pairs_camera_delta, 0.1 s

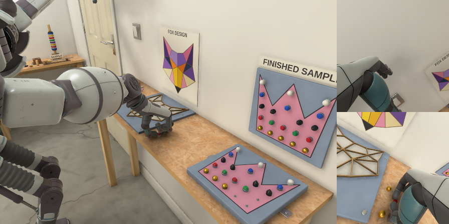R -37 93 927, 3 89 45, 92 -20 34, 0, tips 24 43 132, 27 73 135, 8 54 89. L -284 -560 1114, 33 73 59, -82 53 -20, 119, tips 22 14 152, 30 -130 154, 6 -130 154. Base. Camera 1346, -3 -89 -46

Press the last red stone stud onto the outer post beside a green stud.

R: position x=+2 y=-14 z=-11 rotation rx=+0.0 ry=+0.2 rz=+0.1 thumb thumb_x=+1 thumb_y=+6 thumb_z=-2 index index_x=+1 index_y=-6 index_z=-3 middle middle_x=+0 middle_y=+0 middle_z=-4 | L: position x=+0 y=+0 z=+0 | base forward=+0 left=+0 turn_left=+0.0
